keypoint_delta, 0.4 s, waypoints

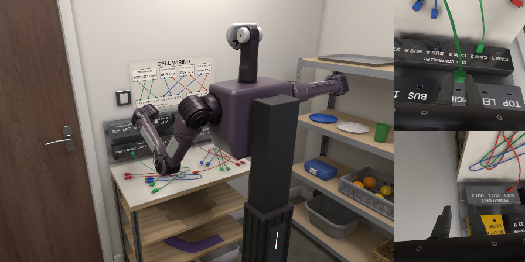R 296 581 1622, -50 64 58, -76 -1 -65, 26. L -301 571 1445, -30 77 57, -88 1 -48, 17. Base. Camera 792, -1 36 93, 100 2 0

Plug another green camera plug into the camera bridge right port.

R500500500 L484506525514498508485499492 B500500500
